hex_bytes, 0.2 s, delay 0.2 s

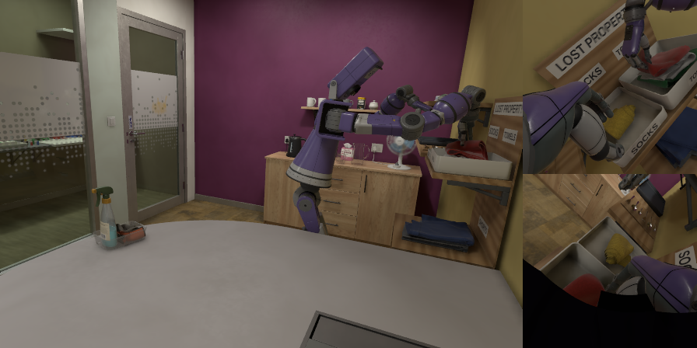R 927 147 1429, 5 97 -24, 38 20 90, 0, tips 24 42 123, 21 60 127, 4 52 124, -13 49 122. L 879 88 1701, 13 98 -12, -72 18 67, 47, tips 15 -16 124, 21 -78 125, 4 -78 125, -12 -78 122. Base. Camera 617, 1 22 97, 100 -4 0

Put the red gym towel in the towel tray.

8108378677D77FF805FFF800800800800800800800800800800800800800800800800800800835800800800800800800800800800800800800800800800
